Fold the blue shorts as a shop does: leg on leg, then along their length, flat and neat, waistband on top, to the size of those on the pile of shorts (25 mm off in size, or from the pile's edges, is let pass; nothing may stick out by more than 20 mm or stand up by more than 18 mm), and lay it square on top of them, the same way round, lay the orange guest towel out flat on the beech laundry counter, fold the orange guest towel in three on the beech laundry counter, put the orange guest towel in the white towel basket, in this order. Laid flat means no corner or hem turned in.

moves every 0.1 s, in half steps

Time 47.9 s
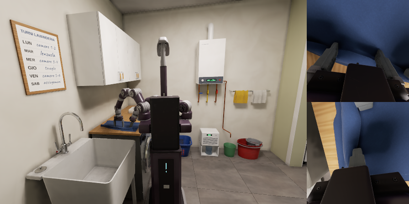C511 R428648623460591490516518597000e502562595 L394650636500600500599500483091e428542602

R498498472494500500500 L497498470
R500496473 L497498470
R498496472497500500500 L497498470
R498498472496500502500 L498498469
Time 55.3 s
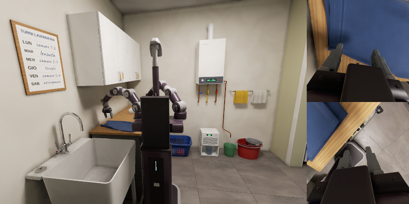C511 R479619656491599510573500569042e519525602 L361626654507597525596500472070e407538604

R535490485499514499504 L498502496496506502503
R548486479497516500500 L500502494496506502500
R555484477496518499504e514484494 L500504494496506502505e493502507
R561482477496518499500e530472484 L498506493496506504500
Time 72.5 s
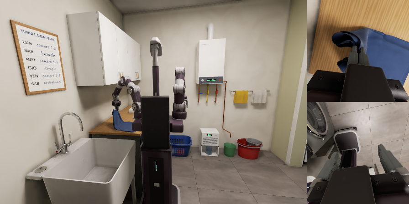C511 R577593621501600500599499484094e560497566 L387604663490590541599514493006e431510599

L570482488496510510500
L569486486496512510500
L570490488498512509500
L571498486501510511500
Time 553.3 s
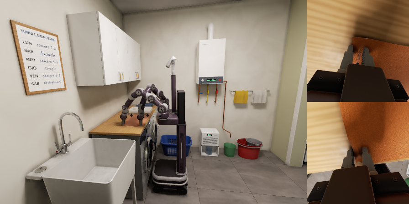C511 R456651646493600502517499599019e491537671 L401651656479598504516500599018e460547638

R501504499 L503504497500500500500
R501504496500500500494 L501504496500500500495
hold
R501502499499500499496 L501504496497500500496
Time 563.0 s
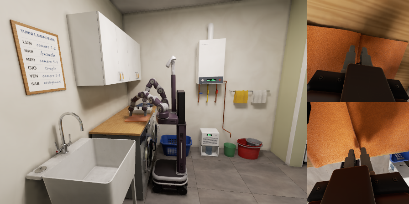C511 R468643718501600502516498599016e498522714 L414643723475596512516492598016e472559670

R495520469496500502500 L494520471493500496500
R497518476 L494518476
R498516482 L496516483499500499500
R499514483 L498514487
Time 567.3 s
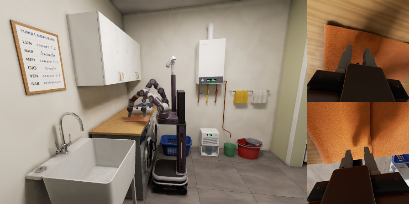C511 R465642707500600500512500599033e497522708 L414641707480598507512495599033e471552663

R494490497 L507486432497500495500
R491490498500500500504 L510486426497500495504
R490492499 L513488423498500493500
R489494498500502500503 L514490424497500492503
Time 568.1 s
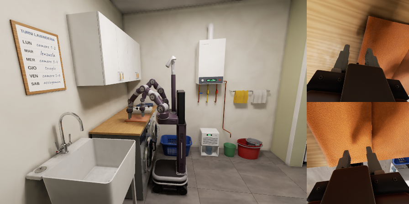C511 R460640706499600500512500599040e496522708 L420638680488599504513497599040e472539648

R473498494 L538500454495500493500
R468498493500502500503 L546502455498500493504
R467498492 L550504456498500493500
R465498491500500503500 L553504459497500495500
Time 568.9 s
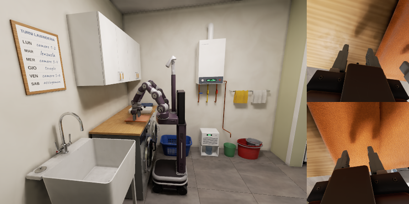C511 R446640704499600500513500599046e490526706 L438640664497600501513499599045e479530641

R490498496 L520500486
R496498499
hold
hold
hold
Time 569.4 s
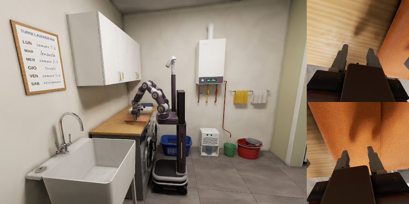C511 R445640703498600500513500599046e489527706 L439640663498600500514500599047e480529640

hold
hold
hold
R501498501 L501500501
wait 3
B500496499
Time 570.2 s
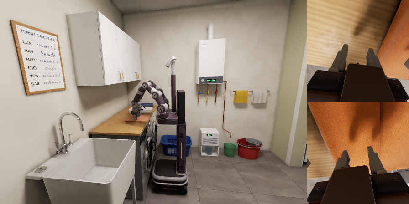C511 R445640704498600500513500599046e489527706 L439640663498600500514500599047e480530640

B500485498
B500470497
B499456495
B499445494
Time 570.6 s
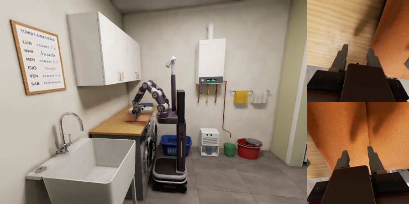C511 R447640714498600501514499599046e491527718 L441640674498600500515500599047e481530652

B499441493
B499443493
B499449494
B499461495
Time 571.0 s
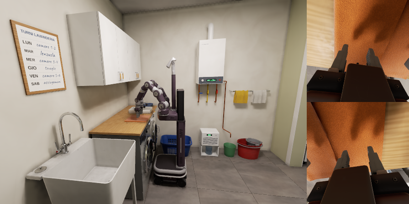C511 R452640741498600500516500599046e496527742 L445640700498600500517501599047e485530676

B499476497
hold
hold
hold
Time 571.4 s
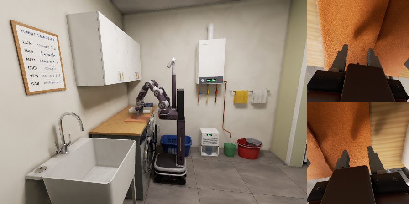C511 R453640747498600500516500599046e497527748 L446640706498600500517500599047e486530682

hold
hold
hold
hold
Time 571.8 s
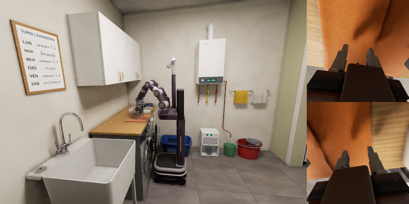C511 R453640747498600500516500599046e497527748 L446640706498600500517500599047e486530682

hold
hold
hold
R504504498 L504504498
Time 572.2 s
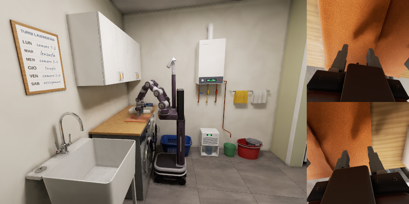C511 R453640747498600500516500599046e497527748 L446640706498600500517500599047e486530682

R508512497 L508510497
R510518495 L510516495
R511522494 L511518494
R511524494 L514520494
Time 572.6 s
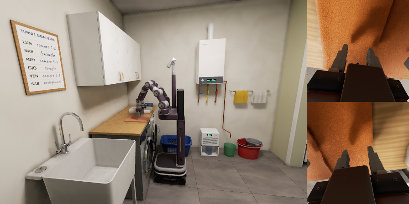C511 R455643746498600500516500599046e495528747 L448643705498600500517500599047e485531683

R512524495 L514520494
R512522495 L512520495
R512522495 L512518495501498499500
R510518495 L510516495
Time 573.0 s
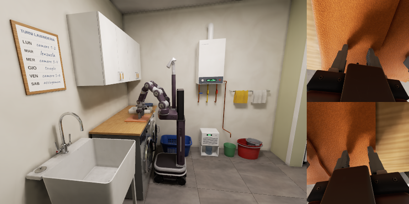C511 R457649745498600500516500599046e493531746 L450648704498600500517500599047e484532683

R507514495 L507512495
R505506497 L505506497
hold
L503498500500500500497
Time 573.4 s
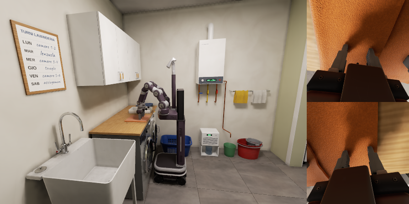C511 R458651744498600500516500599046e492532746 L451649703499600500516500599047e484533684

hold
L500498500
hold
hold
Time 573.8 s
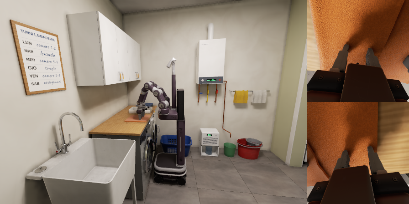C511 R458650744498600500516500599046e492532746 L451649703499600500516500599044e483533684

hold
R503500500 L503498500499500501503
L503500500499500501503
R501502499
R501502499 L501502499500500500497
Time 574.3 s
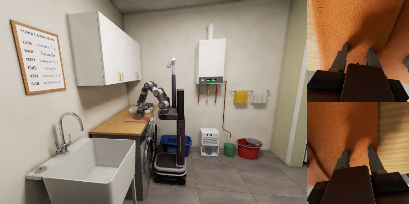C511 R458651744498600500516500599046e492532746 L451650704498600500516501599047e484533684

hold
R503502500 L501502499
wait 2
R501500499
L501500501500500500503
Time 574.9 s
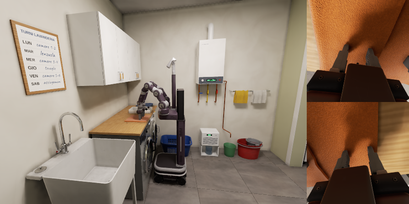C511 R458651744498600500516500599046e492532746 L451650703498600500516500599044e483533684

L501500499
hold
L501502496501502501497
L501502493
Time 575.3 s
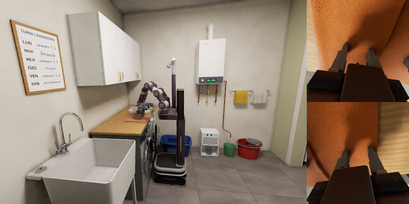C511 R458651744498600500516500599046e492532746 L451650703498600500517500599044e483534684

R501502499 L500500492
L500500492
L501500493499502499500
L501500493
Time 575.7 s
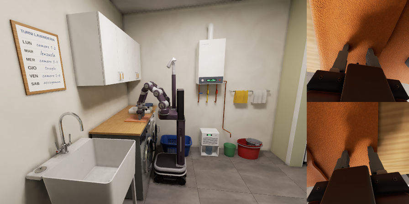C511 R458651744498600500516500599046e492532746 L451650702498600500517500598044e483533683

L500502492500502500503
L501502490
R503500500
L501500493499502499497
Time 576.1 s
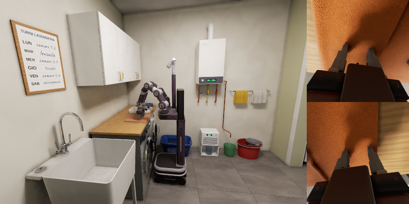C511 R458651744498600500516500599046e492532746 L450650701498600501518500598047e483533682

hold
R501502499 L501502496
hold
hold
R500490500 L503492497
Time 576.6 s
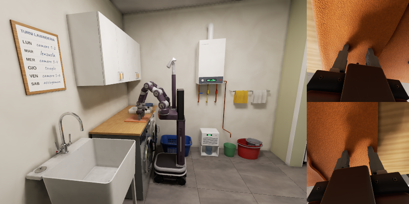C511 R458651744498600500516500599046e492532746 L450650700499600500519500598044e482533682

R499480501 L503482497
R499474501 L504476498500500500503
R499474501 L506474500500500500503
R493480505500500503500 L507478504
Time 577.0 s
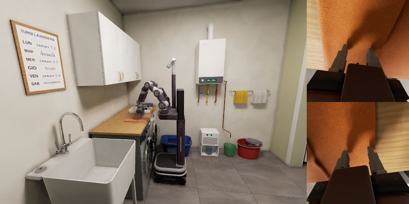C511 R457647744498600500516500599046e494529746 L451646700499600500519500598047e485531681

R485486508500500506500 L510484506
R475488510502502507500 L516488515
R467490513502502507500 L522488520
R461490516502500507500 L528490525
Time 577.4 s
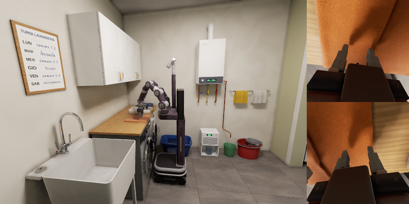C511 R452644747494600501517500599046e495529747 L454643703499600500519500598047e488529682

R456492520502500507500 L531490531
R450492520502500507500 L533492535
R450492520502502507500 L532494536
R451492518502502507500 L529496537
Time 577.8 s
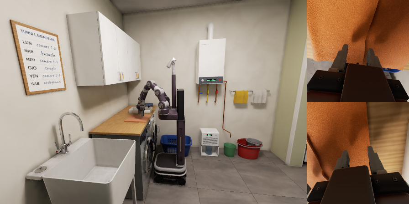C511 R442643751490599502517500598046e492531749 L460642710498600500519501598047e492528685

R454496518502500507500 L526496537
R458496517500500508500 L522498538
R465496515500500508500 L521502540
R471498512502500507500 L521504546
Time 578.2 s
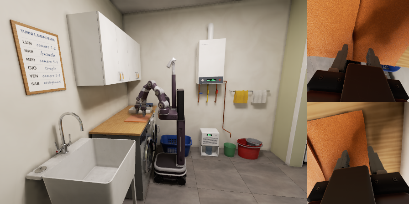C511 R433642754485599502518500598046e489534751 L464642718499600500519501598047e495528689

R475500510 L521504548
R476504508502502504500 L521506551
R478506507500502506500 L520508556
R479508508 L520510553
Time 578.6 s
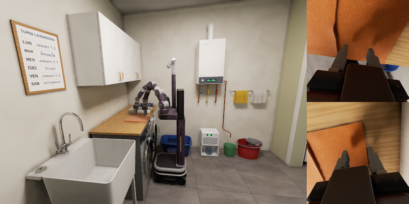C511 R427644756482598503518500598046e486536752 L468644729499600499519501598047e496531696

R481508510502500504500 L520510553
R482508508502500504500 L519510554
R483508504502500504500 L517510550
R486510504502500504500 L517510544
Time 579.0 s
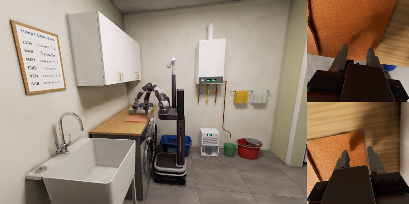C511 R423646758480598504518500598046e483539753 L472646740499600499519501598047e497536703

R486508504500500506500 L515508540
R489506503 L512506535
R492504503502500504500 L511504526
L506502514
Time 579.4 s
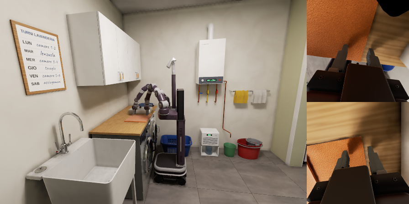C511 R420648760477597504518500598046e482541753 L474648748499600499519501598047e498539707

hold
hold
hold
L501498499
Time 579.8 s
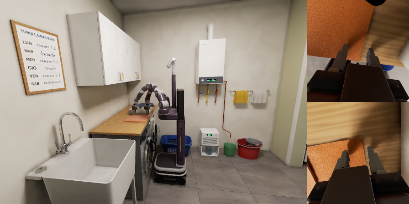C511 R420648760476597505518500598046e482541753 L474648748499600500519500598047e498539708

hold
R501500499 L501500499
R501506499500502500500 L501506499
R501510499 L501510499
R500510497 L501510499
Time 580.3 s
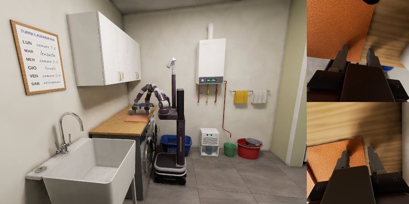C511 R420649760477597505519500598046e481542753 L474650748499600500519500598047e498540708

R500506497 L501506499501500499500
hold
hold
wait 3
L501500496
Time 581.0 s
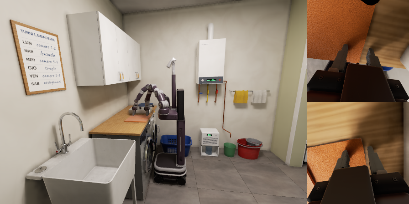C511 R420650760477597505519500598046e481543753 L474650748499600500519500598047e498540708

hold
hold
hold
R501500499
R501502499 L501500499
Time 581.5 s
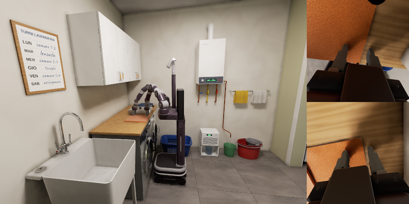C511 R420650760477597505519500598046e481543753 L474651748499600500519500598047e498540708

R501504499 L501502499
R503504497 L501504499
R503506497 L501504499
L501504499
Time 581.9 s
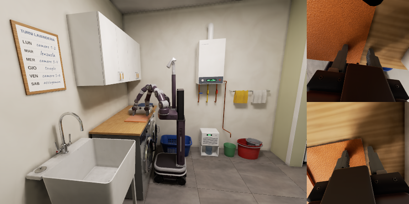C511 R420651759476597505519500598046e480543753 L474651748499600500519500598047e497541709

R503506500500500500500
R503504500
R503504500500500500495 L501502499500500500494
hold
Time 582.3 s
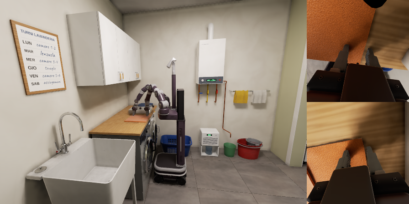C511 R420651759476597504519501598041e481543754 L474651748499600500519500598041e497541709

L503502500
hold
R503504500501500499495 L501502501501498501494
R503504503
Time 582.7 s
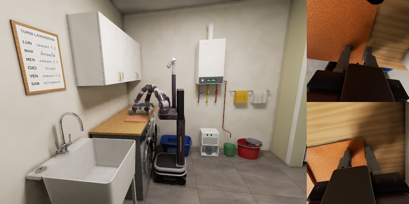C511 R420651759476597504519501598036e480543754 L474651748499600500518501598035e497541709

R503504503503500500490 L501502501501500499493
R503504503503500500490 L503504503
R503504503501500499504
L501502501501500501500
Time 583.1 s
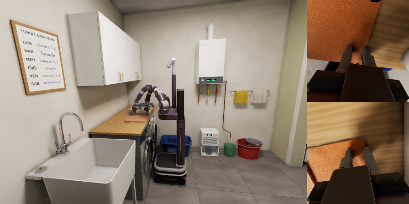C511 R420651760476597504519501598031e480543754 L475651748499600500519501598029e497542709

R503506503500500500492 L501502501501500501495
hold
R503504503
L501502501
